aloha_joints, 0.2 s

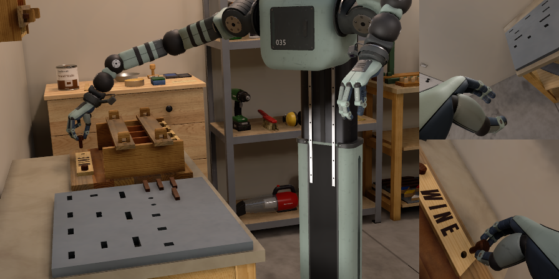R joints 156 107 16 63 37 1 -103, 375 -683 92, 3 -1 -100, 91 -41 3, 15, tips 13 26 104, 20 54 105, 5 53 105, -9 36 47. L joints 152 22 -25 119 -19 1 -40, 473 346 270, 0 0 -100, -98 19 0, 35, tips 13 -16 104, 20 -63 105, 5 -63 105, -8 -34 55. Torso joints 831. Base. Camera 1725 906 540, -77 -59 -23, -60 80 -5
[2.655, 0.385, -0.436, 2.073, -0.334, 0.023, -0.702, 0.43, 0.013, -0.016, 0.104, 0.020, -0.063, 0.105, 0.005, -0.063, 0.105, -0.008, -0.034, 0.055, 2.731, 1.863, 0.279, 1.093, 0.649, 0.017, -1.806, 0.19, 0.013, 0.026, 0.104, 0.020, 0.054, 0.105, 0.005, 0.053, 0.105, -0.009, 0.036, 0.047, 0.831, 0.000, 0.000, 0.000]

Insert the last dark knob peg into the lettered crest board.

[2.654, 0.385, -0.435, 2.073, -0.334, 0.023, -0.702, 0.43, 0.013, -0.016, 0.104, 0.020, -0.062, 0.105, 0.005, -0.063, 0.105, -0.008, -0.034, 0.055, 2.755, 1.877, 0.237, 1.076, 0.620, 0.010, -1.819, 0.00, 0.014, 0.038, 0.100, 0.019, 0.047, 0.103, 0.005, 0.046, 0.102, -0.009, 0.036, 0.047, 0.831, 0.000, 0.000, 0.000]
